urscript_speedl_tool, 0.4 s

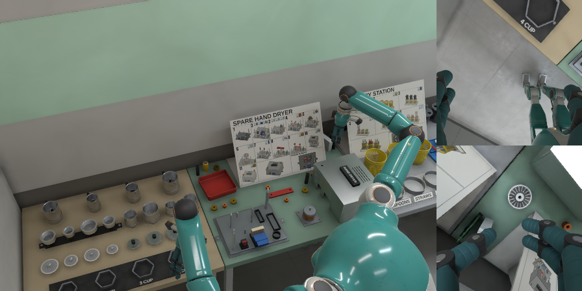R 520 1346 1519, -1 100 0, -43 0 -90, 30, tips 0 -24 146, 12 23 146, -12 23 147. L -104 1261 842, 0 100 0, 59 0 81, 126, tips 0 75 145, 12 -74 147, -12 -74 147. Base. Camera 2346, -1 68 74, 100 1 0

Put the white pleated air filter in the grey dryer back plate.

speedl(in_tool([-0.073, -0.110, 0.054, -0.02, 0.01, -0.21]), a=5) # right
rq_move(195) # right
set_thumb([0.000, 0.000, 0.000]) # right
set_index([0.000, 0.000, 0.000]) # right
set_middle([0.000, 0.000, 0.000]) # right
speedl(in_tool([0.000, 0.000, 0.000, 0.00, 0.00, 0.00]), a=5) # left
rq_move(0) # left
set_thumb([0.000, 0.000, 0.000]) # left
set_index([0.000, 0.000, 0.000]) # left
set_middle([0.000, 0.000, 0.000]) # left
set_base([0.000, 0.000, 0.000])
